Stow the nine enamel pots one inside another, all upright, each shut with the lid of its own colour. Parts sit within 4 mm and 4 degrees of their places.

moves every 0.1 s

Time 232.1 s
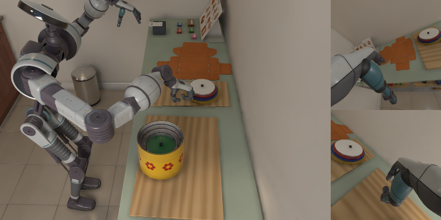C541 R521788604501600499598500520012t524535633i526581635m509554593e427738502 L434748766500600500406500467119t521514652i530370654m506370654e337773798

R523512550501495499500e530507539
R523512550501495500500e529507541
R524511550501496499500e527507543
R524511550500496499500e526507545
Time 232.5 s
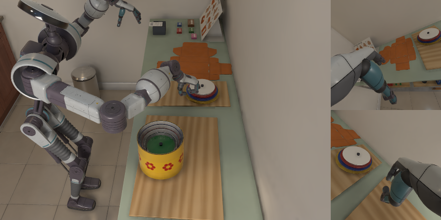C541 R530793625500600499596500526012t524535633i526581635m509554593e439740519 L434748766500600500406500467119t521514652i530370654m506370654e337773798

R523512550500496499500e524507546
R523513550500496499500e521507547
R523511550501496499500e519507548
R524511550501496499500e517507550
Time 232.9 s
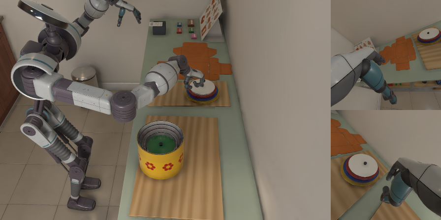C541 R540798646500600500595500532012t524535633i526581635m509554593e448743539 L434748766500600500406500467119t521514652i530370654m506370654e337773798

R523514550501495499500e515508551
R523513549500495499500e512507552
R522514547500496499500e510507553
R521515542500497498500e507508550
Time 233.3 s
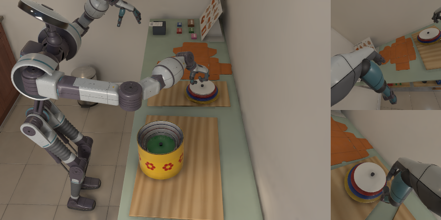C541 R549804666499600499592501538012t524535633i526581635m509554593e454746562 L434748766500600500406500467119t521514652i530370654m506370654e337773798

R519515538501497498500e504508546
R516515532501497499500
R513516528
R511515522500498498500
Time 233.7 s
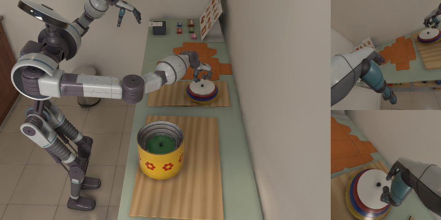C541 R555810679499600500591501542012t524535633i526581635m509554593e454749581 L434748766500600500406500467119t521514652i530370654m506370654e337773798

R509516517
R507516511500499499500
R505516507
R503509503
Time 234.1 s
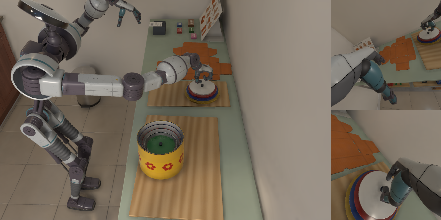C541 R557816684500600500590500543012t524535633i526581635m509554593e453752590 L434748766500600500406500467119t521514652i530370654m506370654e337773798

R501504501
hold
hold
hold
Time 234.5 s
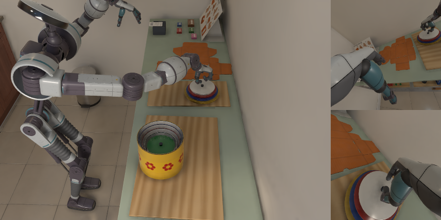C541 R557816684500600500590500543012t524535633i526581635m509554593e453753591 L434748766500600500406500467119t521514652i530370654m506370654e337773798

R498507497
R497513495
R497516494
R498513496
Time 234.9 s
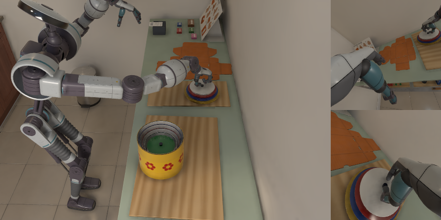C541 R556821682501600500590500543012t524535633i526581635m509554593e453755589 L434748766500600500406500467119t521514652i530370654m506370654e337773798

R498511498e500502498
R499509500
R500505500
hold
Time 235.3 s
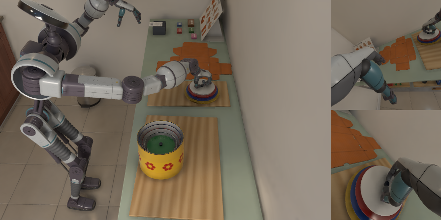C541 R556824682501600500590499543012t524536633i526581635m509554593e453756588 L434748766500600500406500467119t521514652i530370654m506370654e337773798

Ri500500501
R500502500
Rt500501500i500499501
Rt500505500i500496501
hold
Ri501496501
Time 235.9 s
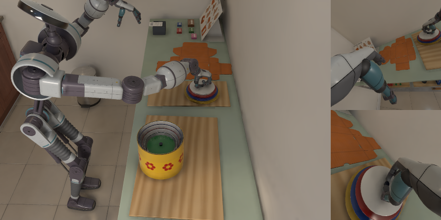C541 R556824682501600500590499543007t524539634i526577635m509554593e453756588 L434748766500600500406500467119t521514652i530370654m506370654e337773798

Rt500497500i501495501
hold
Rt500499499i499500500
Rt500506498i500497498m500500498
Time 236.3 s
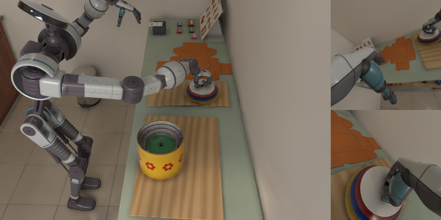C541 R556824682501600500590499543007t524536633i527573635m509554593e453756588 L434748766500600500406500467119t521514652i530370654m506370654e337773798

Rt501511496i501494496m500499496
Rt502513495i502490495
R500500500m500500496
R500497500t501511496i502490496m500500496
